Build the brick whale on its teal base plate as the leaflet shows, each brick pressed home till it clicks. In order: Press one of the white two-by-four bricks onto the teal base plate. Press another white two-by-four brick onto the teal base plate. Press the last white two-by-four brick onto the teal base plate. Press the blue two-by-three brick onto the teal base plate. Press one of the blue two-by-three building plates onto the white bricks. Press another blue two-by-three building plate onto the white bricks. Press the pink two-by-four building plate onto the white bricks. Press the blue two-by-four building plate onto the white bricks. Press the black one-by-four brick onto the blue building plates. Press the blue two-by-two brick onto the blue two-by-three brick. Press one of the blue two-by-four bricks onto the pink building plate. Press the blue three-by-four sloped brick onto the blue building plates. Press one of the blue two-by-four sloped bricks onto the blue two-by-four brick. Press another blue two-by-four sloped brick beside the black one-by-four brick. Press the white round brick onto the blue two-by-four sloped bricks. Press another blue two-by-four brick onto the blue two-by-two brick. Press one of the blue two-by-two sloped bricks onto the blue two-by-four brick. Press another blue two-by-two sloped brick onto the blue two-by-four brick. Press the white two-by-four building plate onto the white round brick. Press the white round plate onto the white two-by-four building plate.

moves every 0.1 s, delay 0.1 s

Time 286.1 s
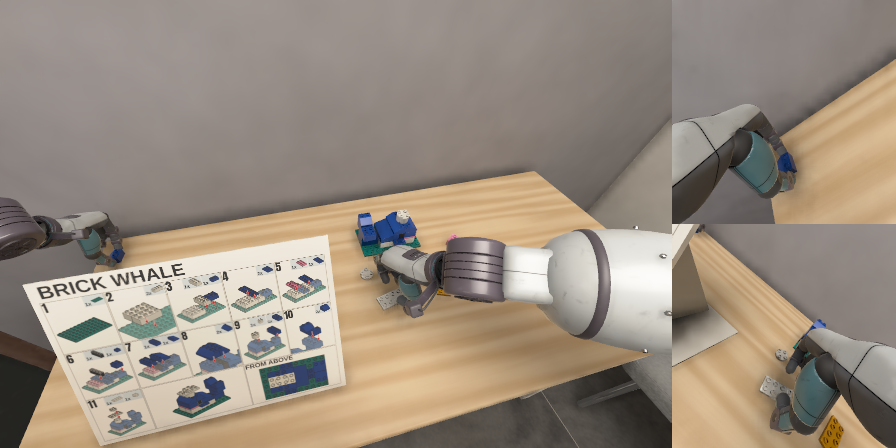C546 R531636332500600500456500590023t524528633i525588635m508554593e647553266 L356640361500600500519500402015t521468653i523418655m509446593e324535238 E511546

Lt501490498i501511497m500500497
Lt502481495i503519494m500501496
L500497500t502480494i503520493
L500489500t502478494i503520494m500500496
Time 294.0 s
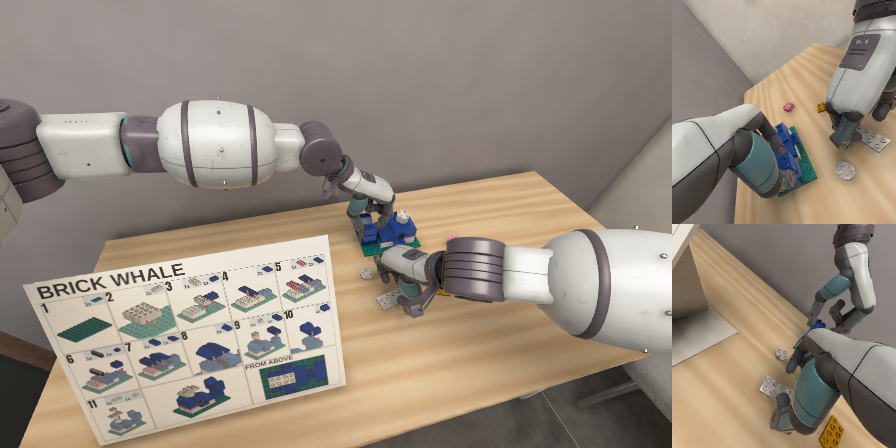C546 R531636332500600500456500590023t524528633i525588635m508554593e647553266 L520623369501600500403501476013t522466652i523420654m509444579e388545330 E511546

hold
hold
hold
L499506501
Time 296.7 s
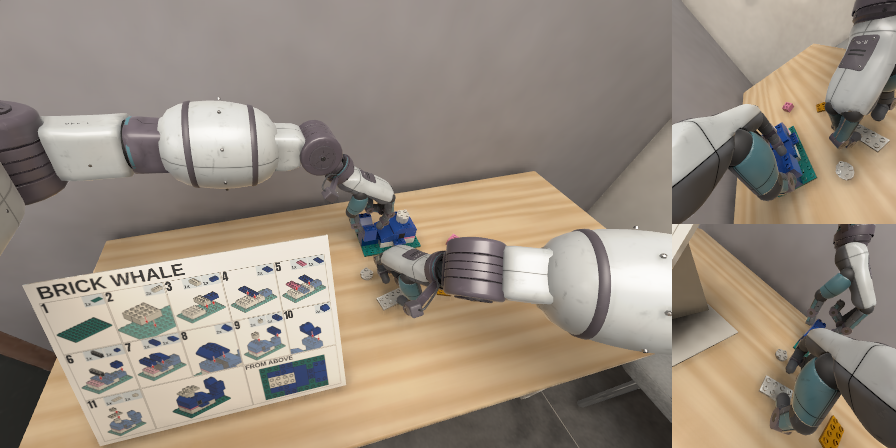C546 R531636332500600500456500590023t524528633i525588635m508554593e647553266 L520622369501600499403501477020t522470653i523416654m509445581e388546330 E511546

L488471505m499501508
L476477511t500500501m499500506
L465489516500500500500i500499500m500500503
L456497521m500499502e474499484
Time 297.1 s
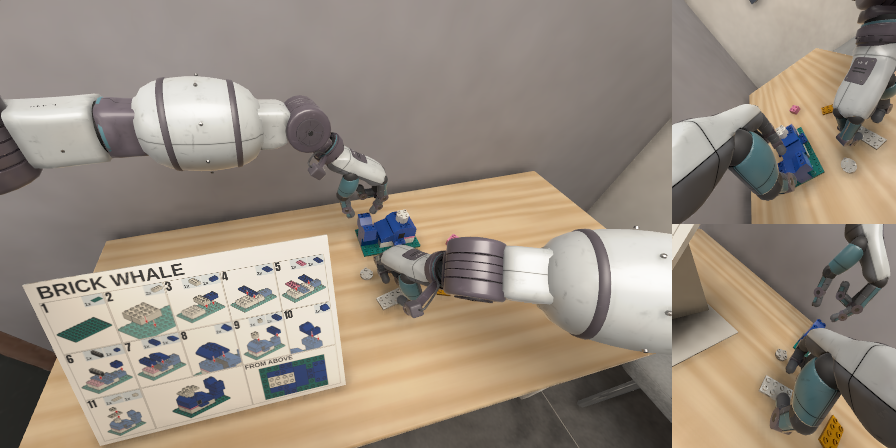C546 R531636332500600500456500590023t524528633i525588635m508554593e647553267 L512612373501600499403501477020t521471653i523414654m508446591e383540328 E511546

L454500522e474499483
L458500520500500501500e480502486
L465501517m500500501e483500488
L472501514
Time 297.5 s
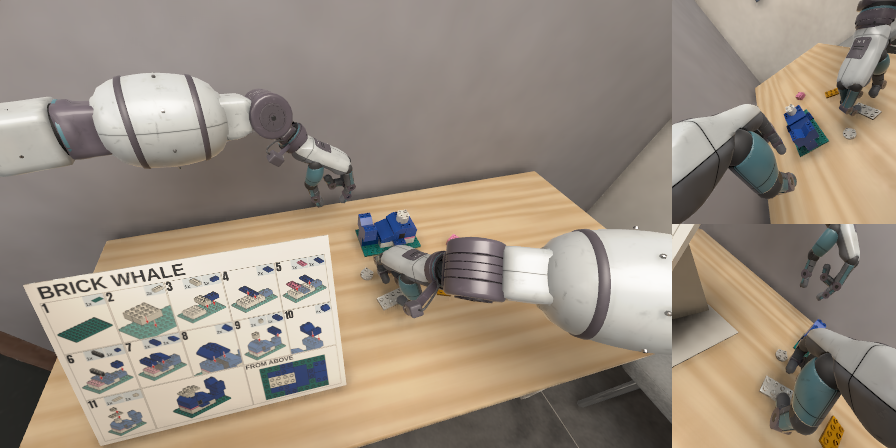C546 R531636332500600500456500590023t524528633i525588635m508554593e647553266 L494611382501600500403501477021t521471653i523413654m508445592e373541321 E511546

L478500511
L485500507
L491500504
hold
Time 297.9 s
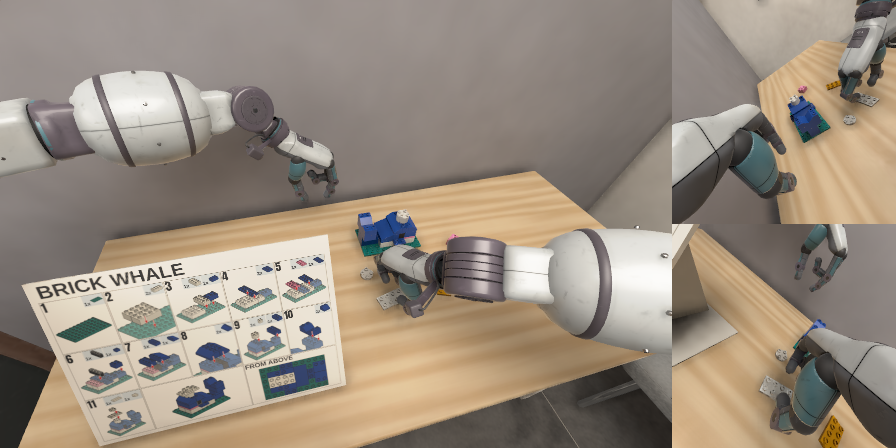C546 R531635332500600500456500590023t524528633i525588635m508554593e647553266 L486611386501600500403501477021t521471653i523413654m509446593e369541318 E511546

L499500500
hold
hold
R501511501 L500500500501500500500
R502521502500499501500
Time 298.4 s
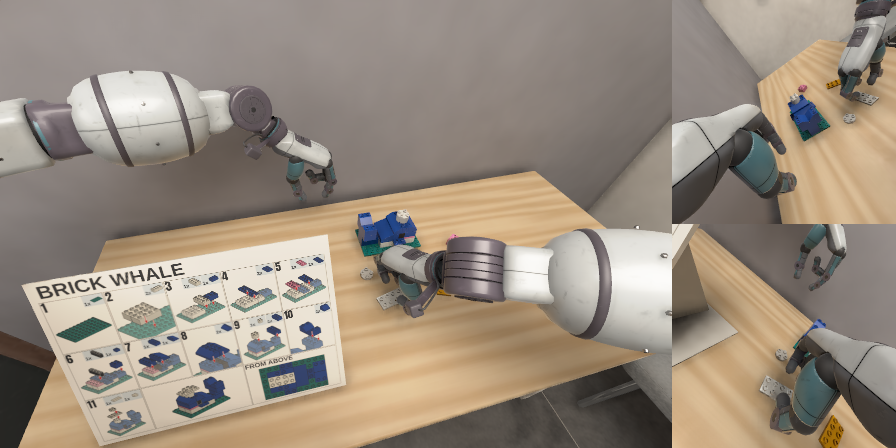C546 R531636332500600500456500590023t524528633i525588635m508554593e647553266 L485611386500600500403500477021t521471653i523413654m509446593e368541317 E511546

R502520502
R501513501500500500500
R500508500
R499505500
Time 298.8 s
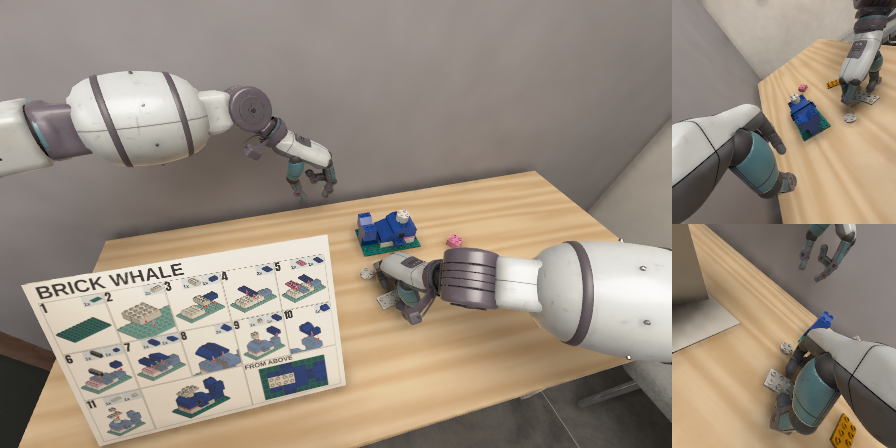C546 R531643333500600500455500589023t524528633i525588635m508554593e646558266 L485611386500600500403500477021t521471653i523413654m509446593e368541317 E511546

R500503500
Re500497501
hold
hold
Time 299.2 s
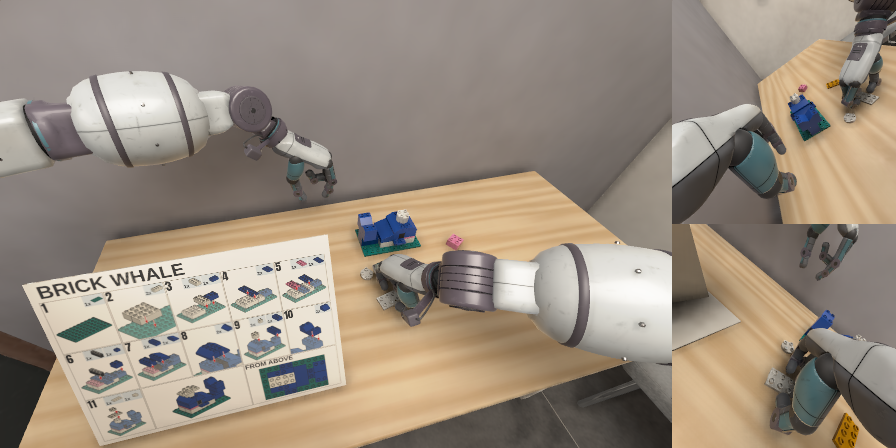C546 R531644333500600500455500590023t524528633i525588635m508554593e646558266 L485611386500600500403501477021t521471653i523413654m509446593e368541317 E511546

Rt500502500i500499500
Rt500505500i500496500
hold
Ri501496501
Ri501496501
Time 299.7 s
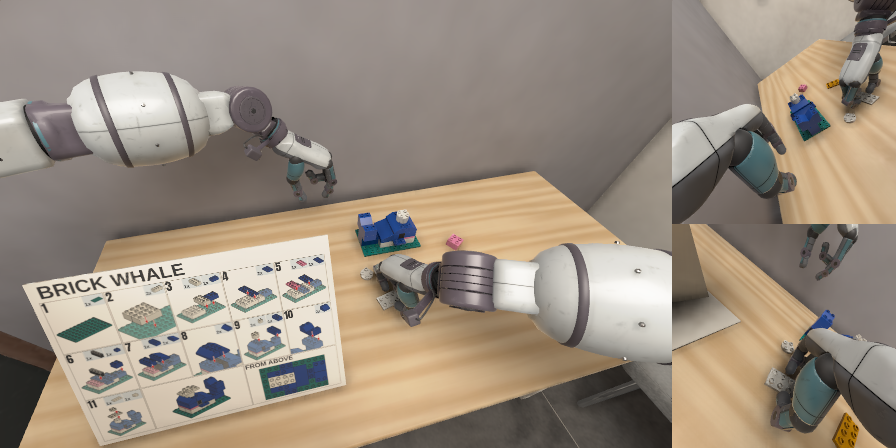C546 R531644333500600500455500590017t524532633i525585635m508554593e646558266 L485611386500600500403500477021t521471653i523413654m509446593e368541317 E511546

Rt500501500i501496500
Rt500502500i500495500
Rt500501500i499500500
Rt500502499i500497499m500500499
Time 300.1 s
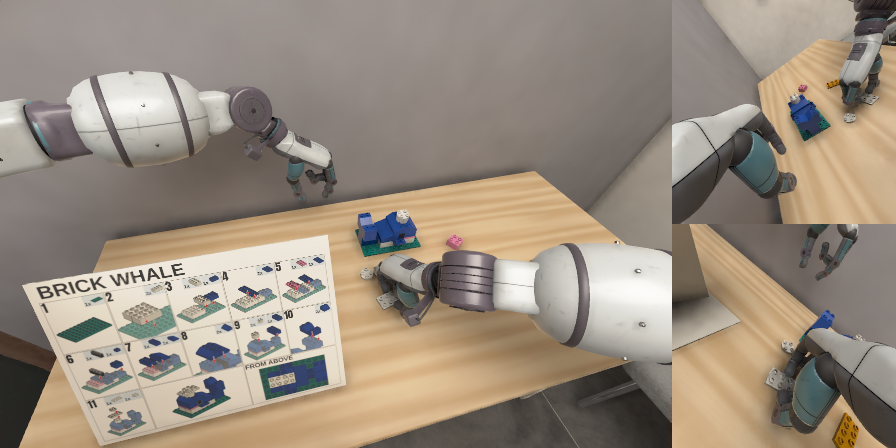C546 R531644333500600500455500590014t524534633i526581635m508554593e646558266 L485611386500600500403501477021t521471653i523413654m509446593e368541317 E511546

Rm500500497
R500500500t500503499i501496499m500500496
R500497500m500500496
R500493500i500495499m500500497
R500487500t500504498i500495498m500500497
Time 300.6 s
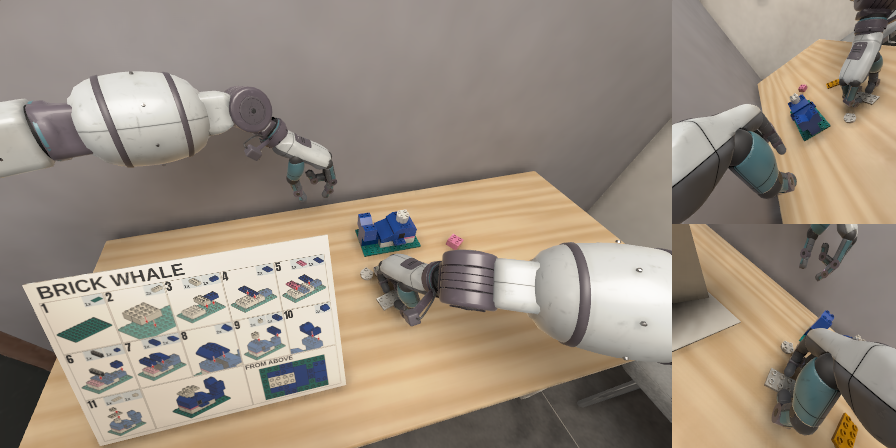C546 R531644333500600500455500590013t524534633i526580635m508554589e646558266 L485611386500600500403500477021t521471653i523413654m509446593e368541317 E511546

R500480502t501505498i501494498
R502467511500502500500t500506498m500500497e502479504
R504457523500503500500e500472508
R508452539500505500500t500507497i501492497m500500498e496471512
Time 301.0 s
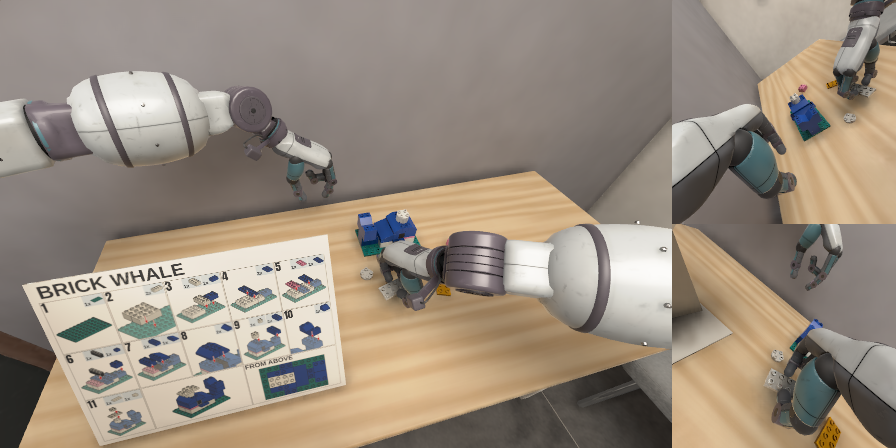C546 R532635335500600500457500590013t524534633i526580636m509554586e647553267 L485611386500600500403500477021t521471653i523413654m509446593e368541317 E511546

R511455551499508500500e491473517
R512466558499509500500t501509497i501491497m500501498e489480519
R512479558500509500500e487488520
R511492552501508500500t501510496i502490495m500501497e486495519
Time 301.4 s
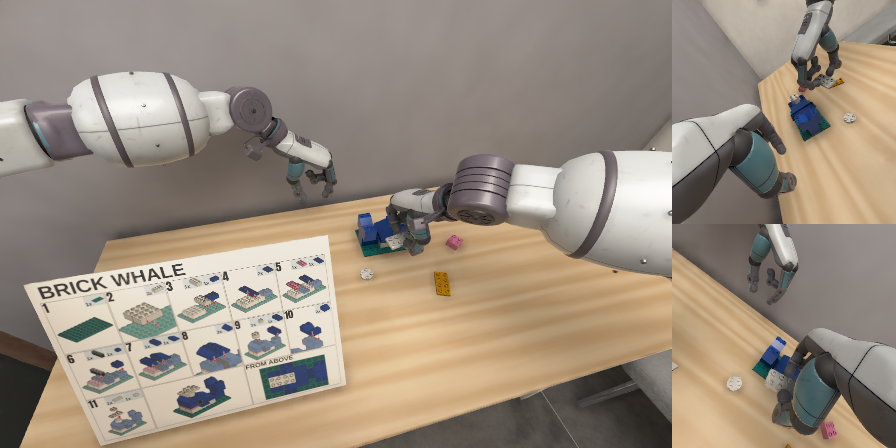C546 R536616358499600499467501595013t524534634i526580636m509555583e644542273 L485612386500600500403500477021t521471653i523413654m509446593e368541317 E511546

R510498545501506499500e487498517
R508502536501505499500e489500514
R506505527501504500500t501512495i502489495m500500498
R504507518501503500500
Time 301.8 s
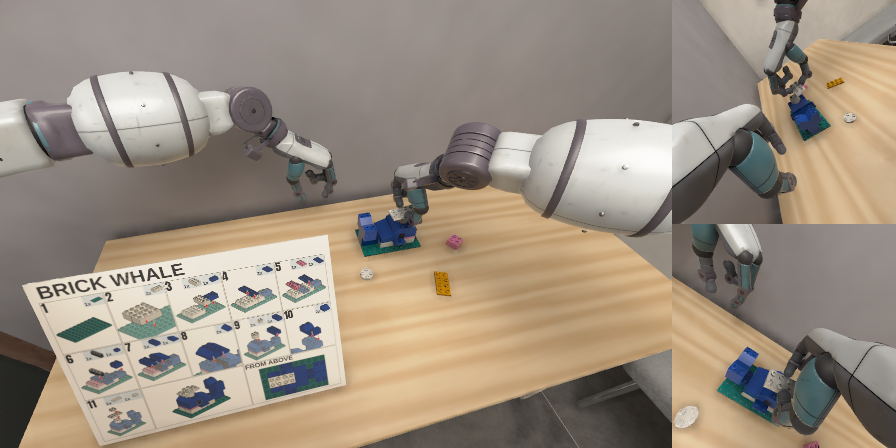C546 R540614375500600499475501597013t524534634i526580636m509556581e638540281 L485612386500600500403500477021t521471653i523413654m509446593e368541317 E511546

R503509510501502500500
R502507504
R501503501
R500501500 L500500500
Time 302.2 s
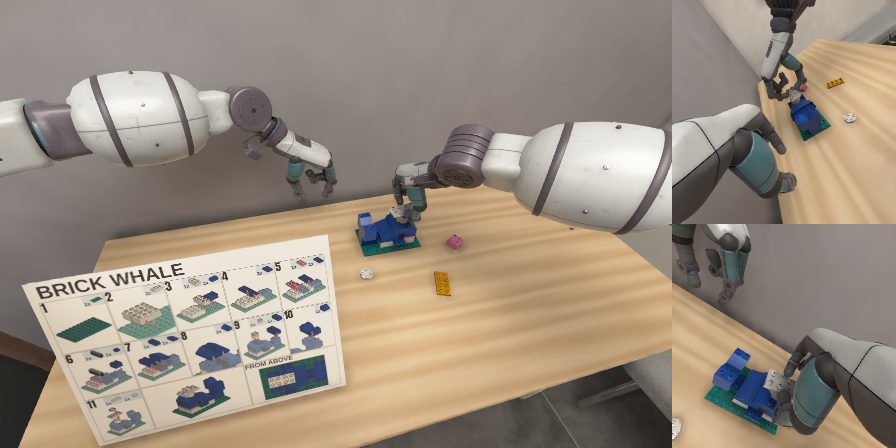C546 R541617380499600500478500598013t524534634i526580636m509556579e637542283 L485611386500600500403500477021t521471653i523413654m509446593e368541317 E511546

hold
hold
hold
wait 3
R501500501499502501500
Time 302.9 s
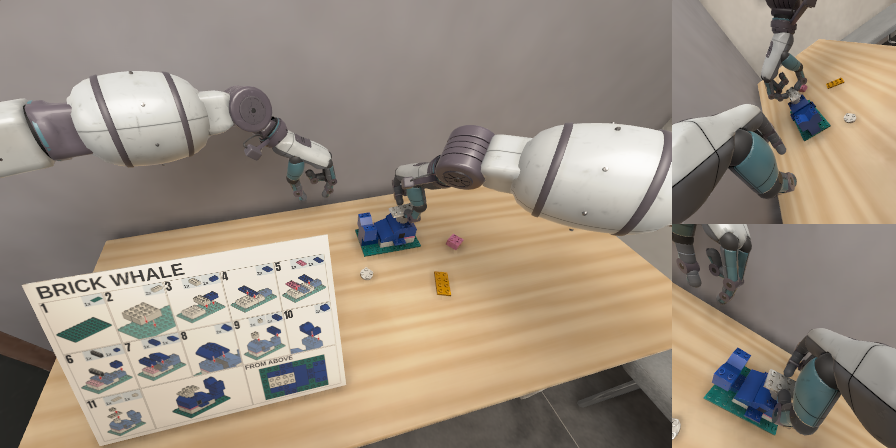C546 R541617380499600500478500598013t524534634i526580636m509556579e637542283 L485611386500600500403501477021t521471653i523413654m509446593e368541317 E511546

R503501502499504503500
R503502502499503503500
R503503502499502503500
R502503502
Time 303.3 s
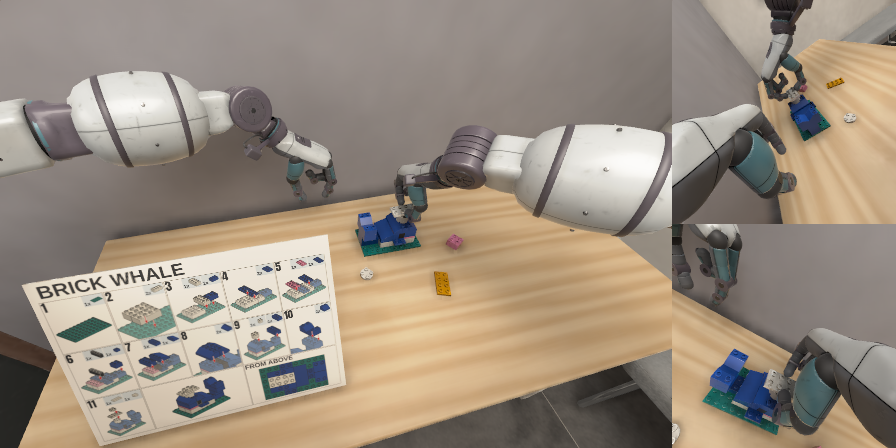C546 R542618381496600499482501598013t524534634i526580636m509556579e637543282 L485611386500600500403500477021t521471653i523413654m509446593e368541317 E511546

R501504501500501501500
R500505500500501500500
R500505500
R500504500
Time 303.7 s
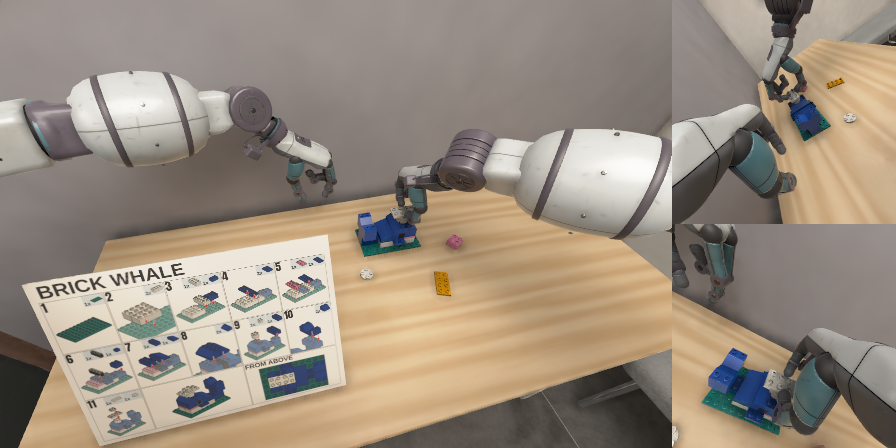C546 R542620381495600498484501599013t524534634i526580636m509556579e637544282 L485611386500600500403500477021t521471653i523413654m509446593e368541317 E511546

hold
hold
hold
hold
R500506500t502514494i502487494
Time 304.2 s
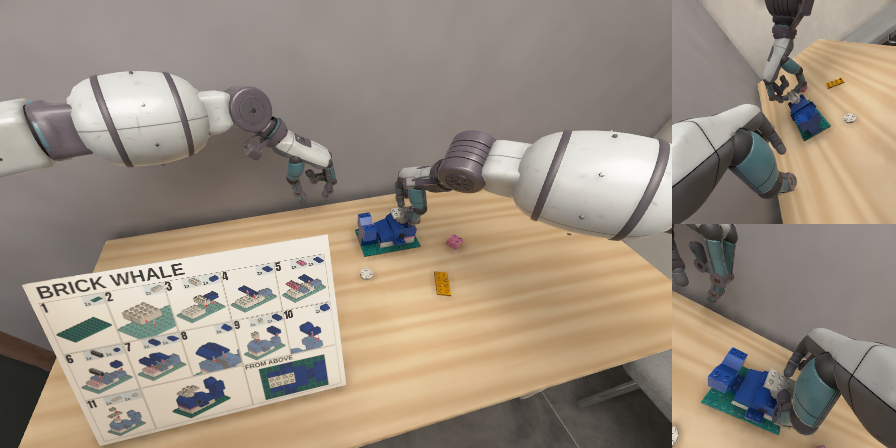C546 R542620381495600498484501599013t524534634i526580636m509556579e637545282 L485611386500600500403501477021t521471653i523413654m509446593e368541317 E511546

R500511500
R500513499m500500499e499502501
R500514499e499502501
R500514500i502486494e499505500
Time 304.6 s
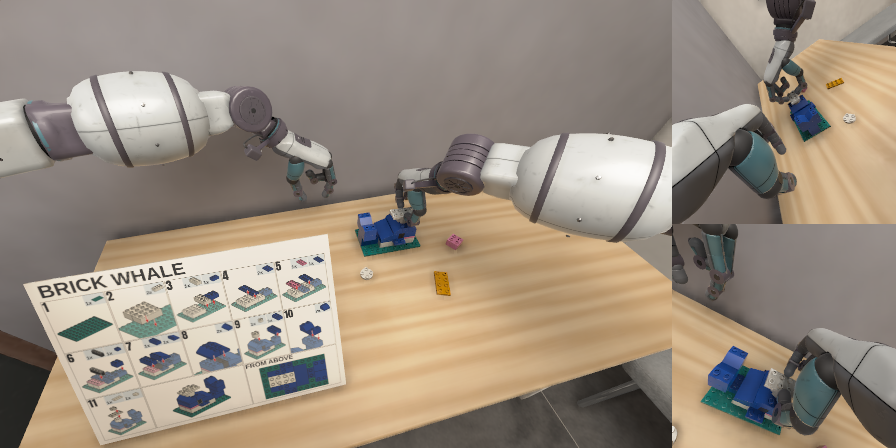C546 R542622382495600499484500599014t524534633i526580635m509556579e637545283 L485611386500600501403501477021t521471653i523413654m509446593e368541318 E511546

R500513500
R500509500
R500506500
hold
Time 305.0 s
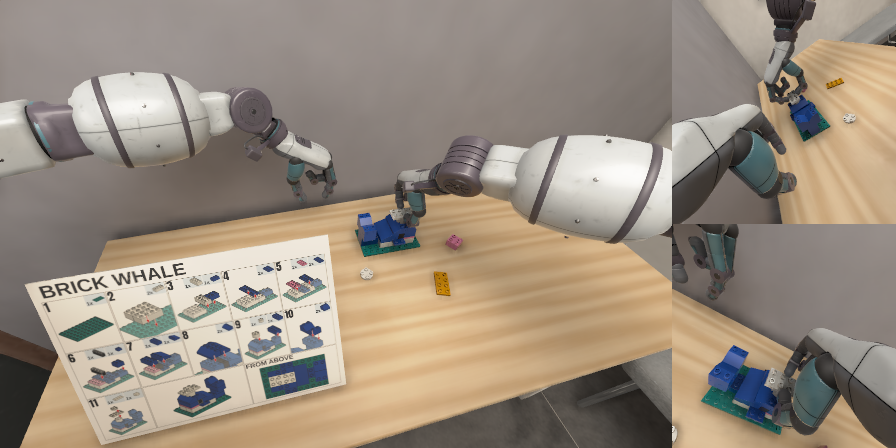C546 R542622381495600499483500599014t524534633i526581635m509556578e637546283 L485612386500600501403501477021t521471653i523413654m509446593e368541318 E511546

hold
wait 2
R500503500t502516494i503484493
R501500500t501512496i502487495
Rt500504499i500495499
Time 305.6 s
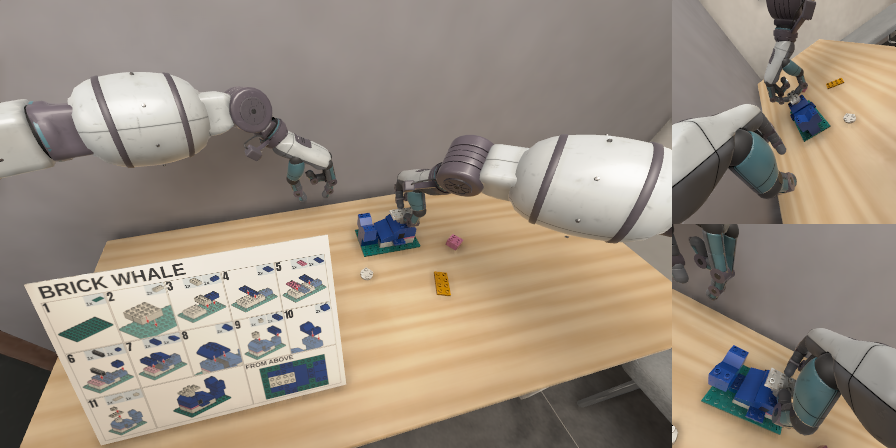C546 R542622381495600499483501599013t524534633i526580635m509556578e637545282 L485612386500600501403501477021t521471653i523413654m509446593e368541317 E511546

R500500500t500499500i500501500
hold
Rt500498500i500502500
Rt500498500i500502500
Rt500497500i499504500
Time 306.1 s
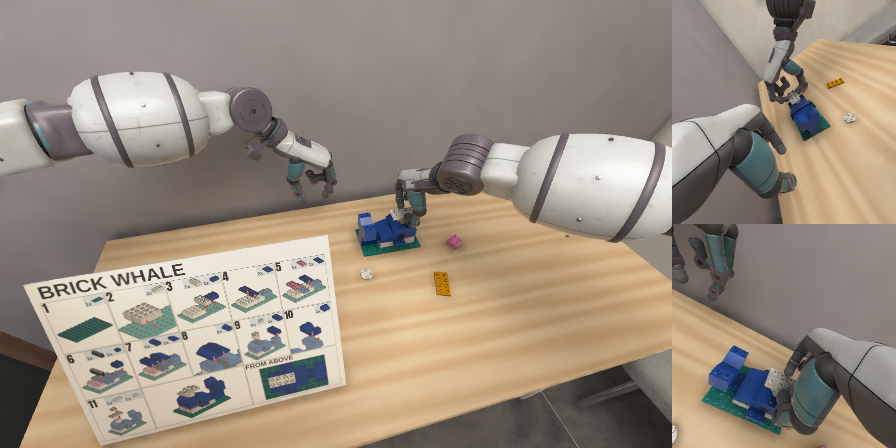C546 R542622381495600498484501599015t524533633i526581636m509556578e637545282 L485612386500600500403501477021t521471653i523413654m509446593e368541317 E511546

hold
Ri499503500m500499505
Rm500499507
R500499500i500501499m500501509
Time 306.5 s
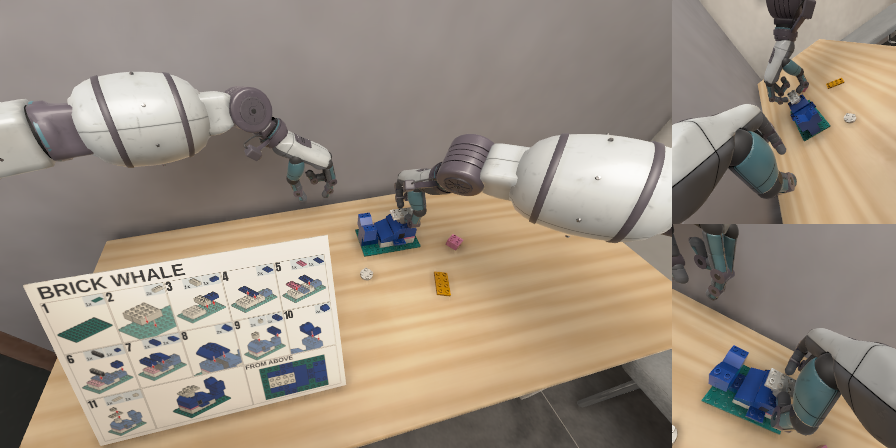C546 R542622381495600498484501599020t524530633i525585636m509555578e637545282 L485612386500600500403501477021t521471653i523413654m509446593e368541317 E511546

R500492500m500500508
R499484499t500499500i500501499m500500507
R496477495500497500500t500498500i500502500
R491476488500492499500e504485497
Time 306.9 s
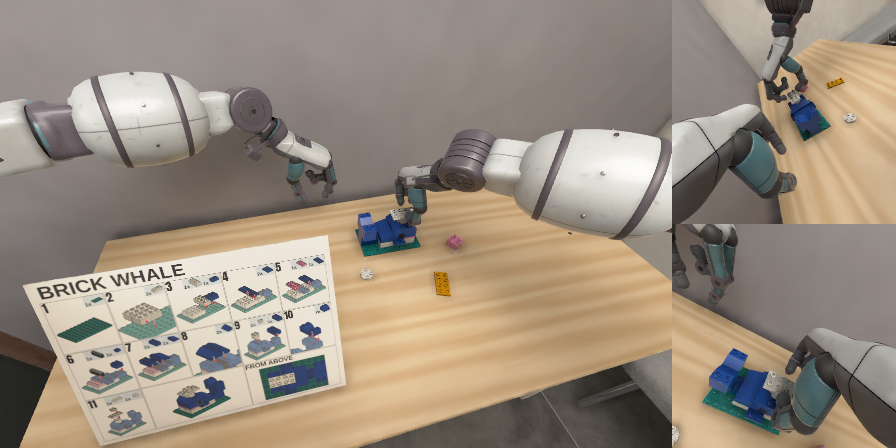C546 R542620381495600498484501599020t524530633i525586635m509555589e637544282 L485612386500600500403500477021t521471653i523413654m509446593e368541317 E511546

R481484477500485499500m500500501e504486497
R472494466501479499500e504492496
R468499460501475499500e504496496
R467499459501474498500e501496499
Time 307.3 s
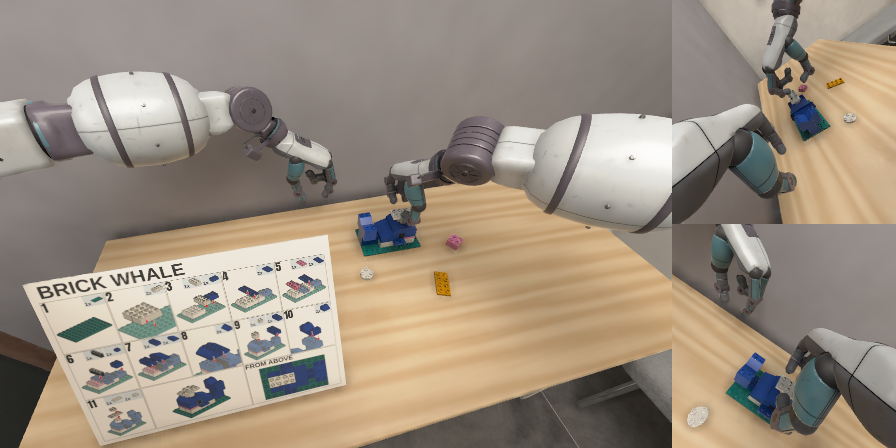C546 R535612371497600499464500593023t524528633i525588635m509555592e639539280 L485612386500600500403500477021t521471653i523413654m509446593e368541317 E511546

R470501463500476499500e498497502
R474502469500480500500e497498503
R481510475500484500500
R486518481500488500500
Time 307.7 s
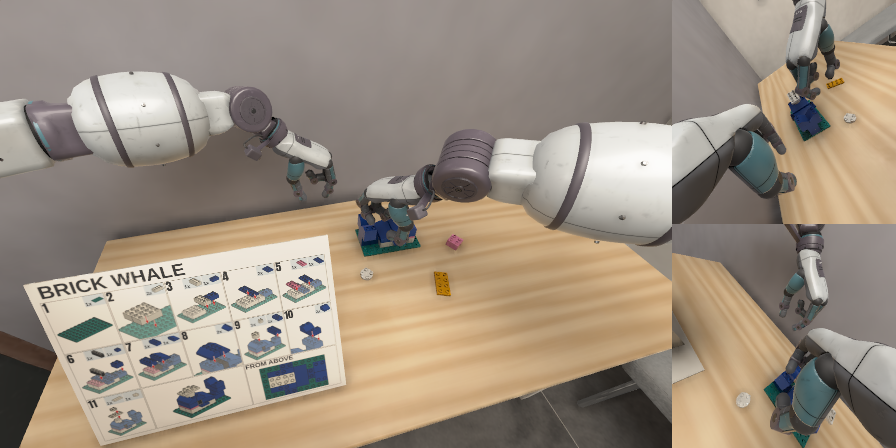C546 R523612357499600500437500577023t524528633i525588635m509555593e639538281 L485612386500600500403501477021t521471653i523413654m509446593e368541317 E511546

R491529487500492500500
R494537493500496500500e495518504
R498540497
R499536499
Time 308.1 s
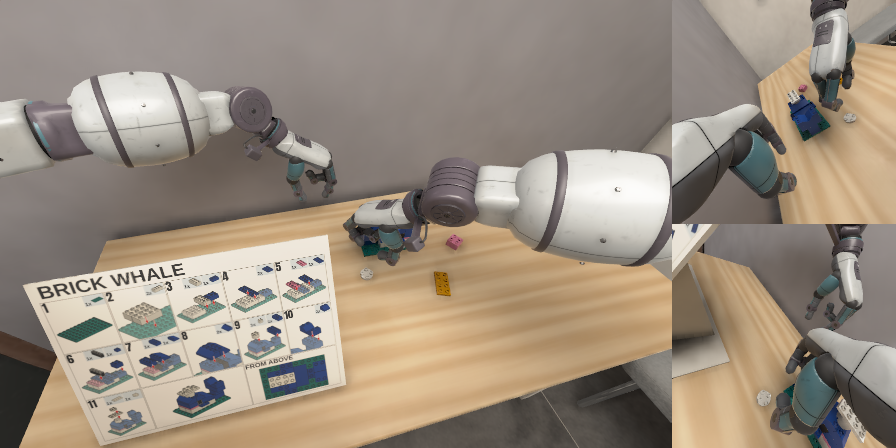C546 R518623350500600500425500566023t524528633i525588635m509555593e637543282 L485612386500600500403500477021t521471653i523413654m509446593e368541317 E511546

R500527500
R500516500
R500507500
hold
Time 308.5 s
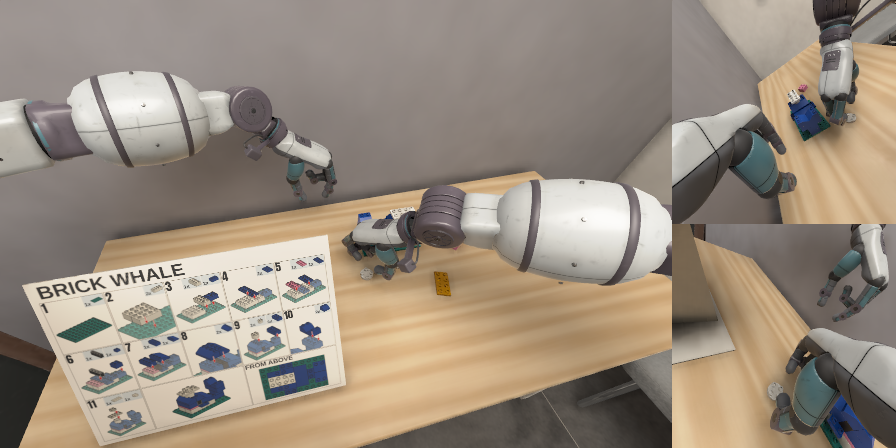C546 R517635349500600500425500566023t524528633i525588635m509555593e636550282 L485611386500600500403500477021t521471653i523413654m509446593e368541317 E511546

hold
hold
hold
R500511501
R500521501e497508502
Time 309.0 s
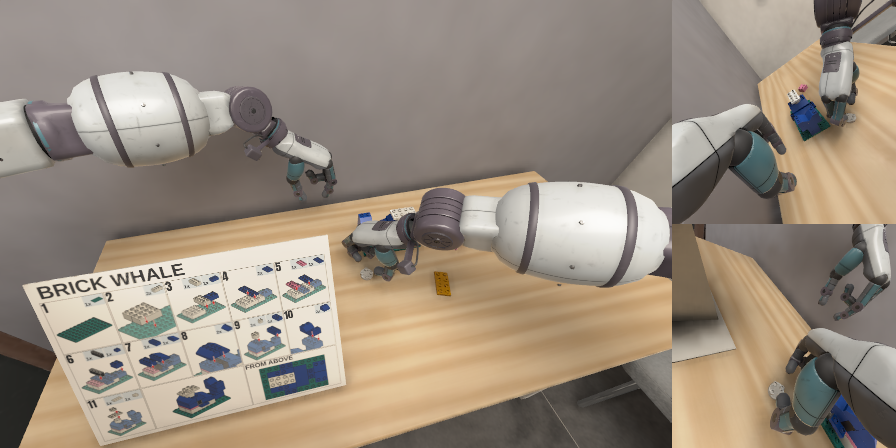C546 R517636350500600500425500566023t524528633i525588635m509555593e636551282 L485612386500600500403501477021t521471653i523413654m509446593e368541317 E511546

R500520500499499500500e497507502
R500512501e498505501
R500508500500500500500e499505500
R501505500e500503499
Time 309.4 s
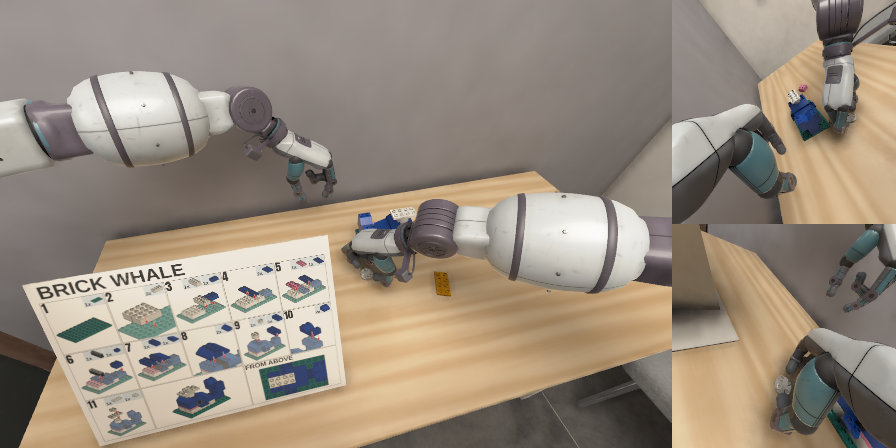C546 R517643350500600499424500565023t524528633i525588635m509555593e635554283 L485612386500600500403500477021t521471653i523413654m509446593e368541317 E511546

R501502500
hold
hold
hold
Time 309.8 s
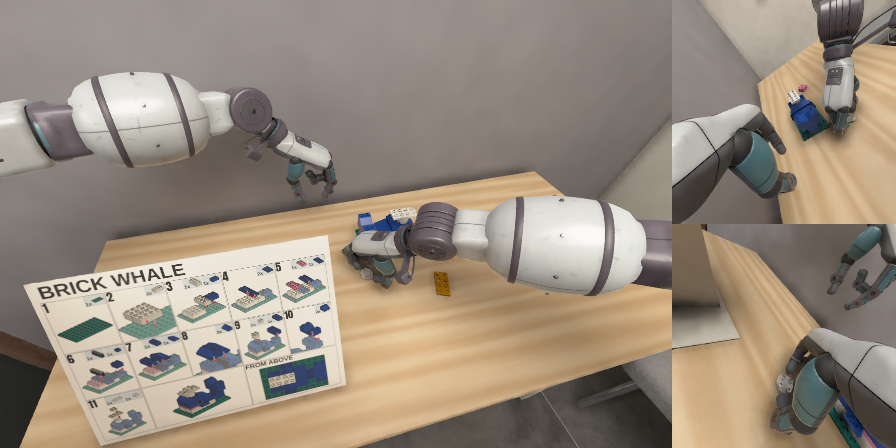C546 R518645350500600500425500566023t524528633i525588635m509555593e635555283 L485612386500600500403500477021t521471653i523413654m509446593e368541317 E511546

Rt500502500i500499500
Rt500505500i500495500
hold
Ri500495500
Ri500495500
Rt500501500i500495500
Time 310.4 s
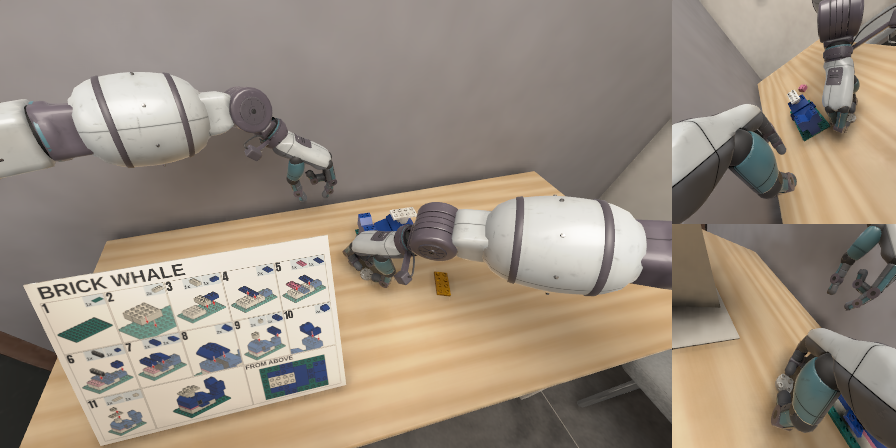C546 R518644350500600500425500566016t524533633i526583635m509555593e635555283 L485612386500600500403500477021t521471653i523413654m509446593e368541317 E511546

Rt500502500i500495500
R500501500t500500499i500499499
R500501500t501502499i501498499m500500498
R500498500t501504499i501496499m500500496
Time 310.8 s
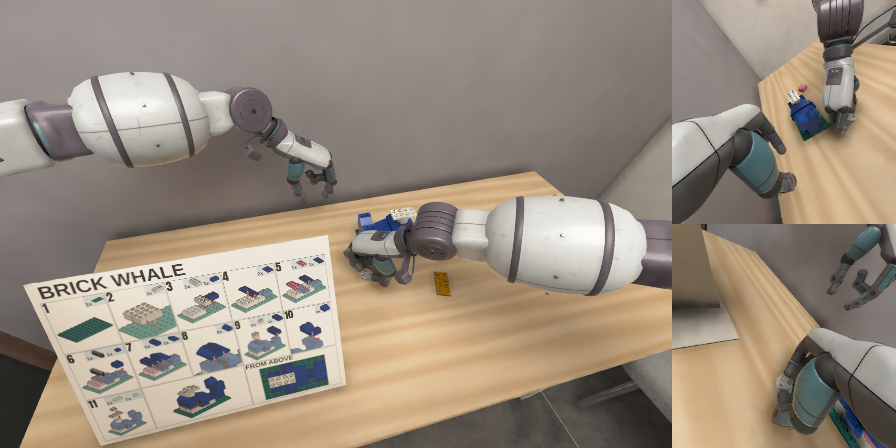C546 R518644350500600500425500566014t524533633i526580635m509555592e635555283 L485612386500600500403501477021t521471653i523413654m509446593e368541317 E511546

R500493500
R500488500i500496499m500500497
R500483500t500505498i500495498m500500498
R500472500m500500497
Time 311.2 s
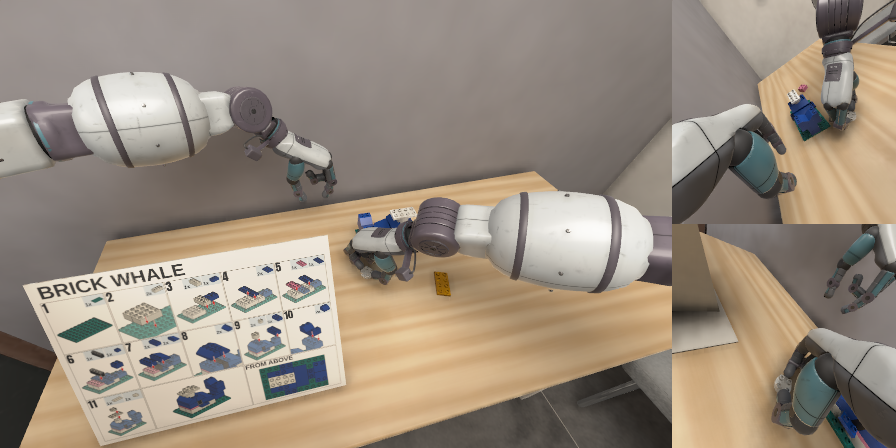C546 R518641350500600500425500566012t524534633i526579636m509555588e635554282 L485612386500600500403501477021t521471653i523413654m509446593e368541317 E511546

R499462500t500506498i501494498e505476500
R500456501e505471500
R501456502500501500500t500507497i501493497m500500498e504474499
R505460508500504500500t501508497i502492497m500500497
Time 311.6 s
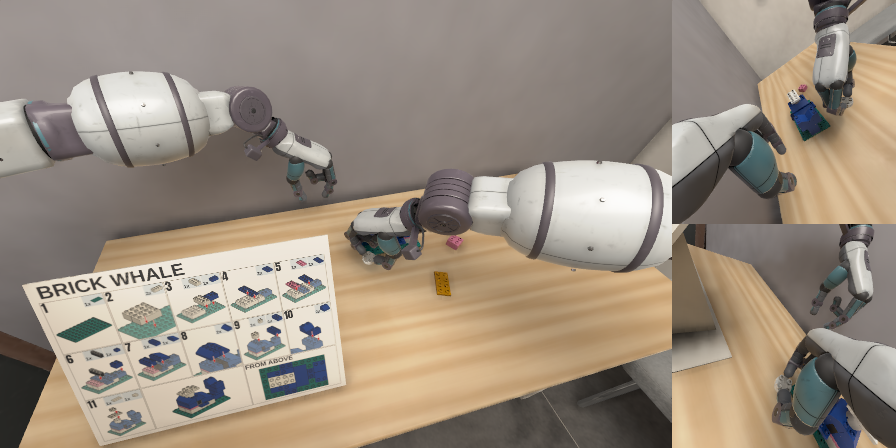C546 R518627350500600500425500566012t524534634i526579636m509555586e637545282 L485611386500600500403500477021t521471653i523413654m509446593e368541317 E511546

R511469514499508500500
R520481525499514500500t501509497i502491496m500500498
R527493534500520500500e503497497
R530499538500522500500t501510496i501490495m500501498e501499499
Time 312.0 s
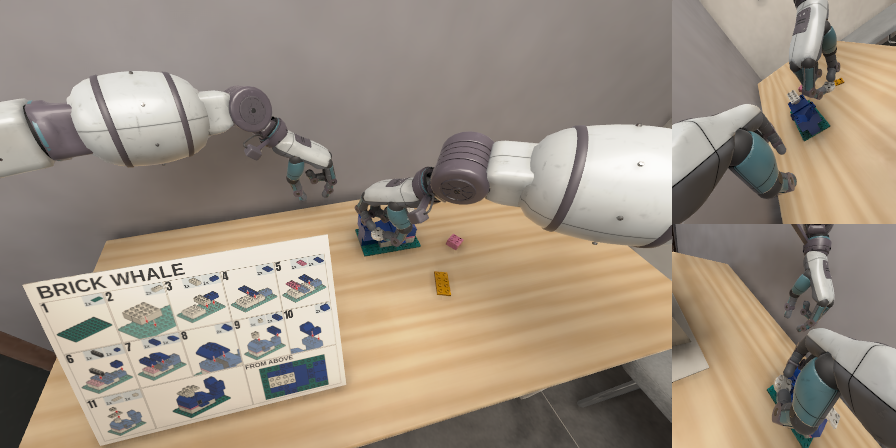C546 R524613358500600500436500577012t524534634i527579636m509555583e639538281 L485611386500600500403501477021t521471653i523413654m509446593e368541317 E511546

R530500539500522499500e497501503
R528500535500520499500t501512495i502488495m500501498e497503503
R523501529501518499500e496504504
R518504523501514499500e497502504
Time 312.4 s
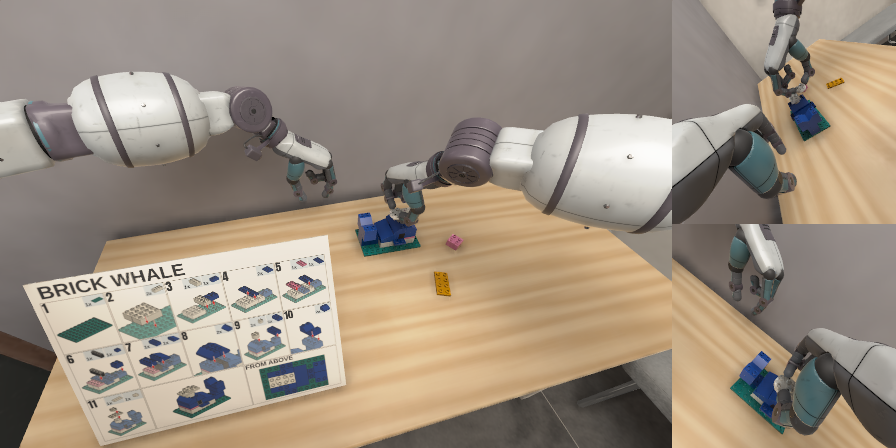C546 R535613372499600499460501592013t524534634i526579636m509556581e638539281 L485612386500600500403500477021t521471653i523413654m509446593e368541317 E511546

R514507519501511499500
R510509512501507499500
R506508508501504500500m500500499
R503506503
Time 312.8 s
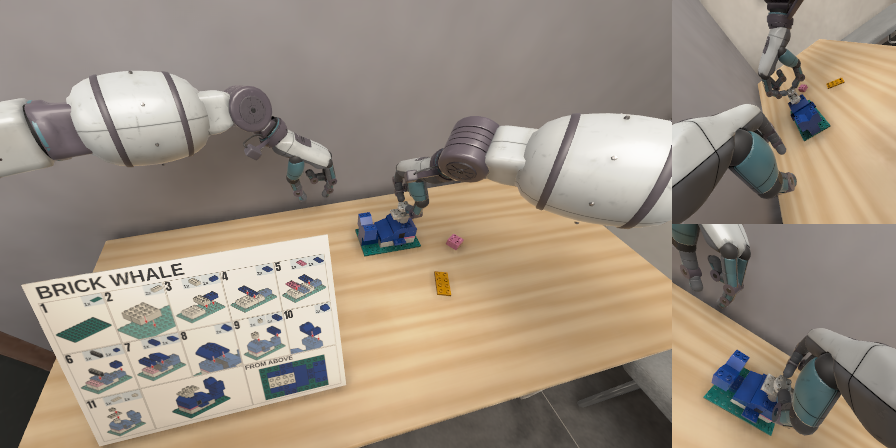C546 R542615380500600499477501597013t524534634i527579636m509556580e637540282 L485611386500600500403501477021t521471653i523413654m509446593e368541317 E511546

R501503501
R500501500
hold
hold
hold
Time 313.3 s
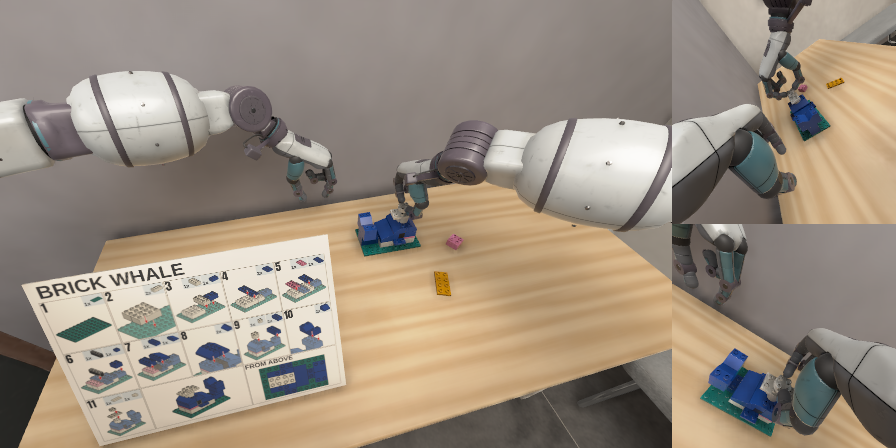C546 R542616381500600500478500597013t524534634i527579636m509556579e637541283 L485611386500600500403500477021t521471653i523413654m509446593e368541317 E511546

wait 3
R501501500501502501500
R502501500501502503500
R502502499501501503500
R501503500501501502500
R499505500
